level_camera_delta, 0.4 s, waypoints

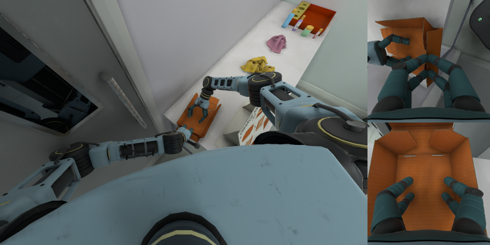R 77 690 344, -33 77 -55, -86 0 51, 58, tips 19 -37 131, 19 37 131, -19 35 131, -19 -39 131. L 17 620 213, 26 85 45, -42 52 -74, 0, tips 18 5 131, 19 -8 131, -19 -8 131, -19 4 131. Base. Head -17 66. Camera 717, 0 91 41, 100 0 0

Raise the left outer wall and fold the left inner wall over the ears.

R504511497499500500501t500500500i500500500m500485499r500506501 L506533511503500499500t500497499i500504498m500503498r500497497 B500500500 E501499
